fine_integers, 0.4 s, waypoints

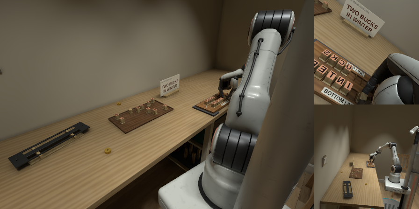R 442 -510 840, 1 1 -100, 99 14 1, 4, tips 21 49 176, 22 84 178, 9 64 89, -15 61 80, -31 59 73. Base. Camera -101 355 1264, 75 -48 -46, -54 -84 -2
44206,-51002,84048,20545,23760,211,371,2140,4901,17647,2227,8414,17772,941,6389,8928,-1455,6123,7961,-3133,5912,7253,0,0,0

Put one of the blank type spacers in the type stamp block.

44287,-50994,84031,20539,23751,190,623,2145,4773,17626,2226,8655,17796,929,6375,8943,-1446,6081,7996,-3058,5893,7301,-10,3,0
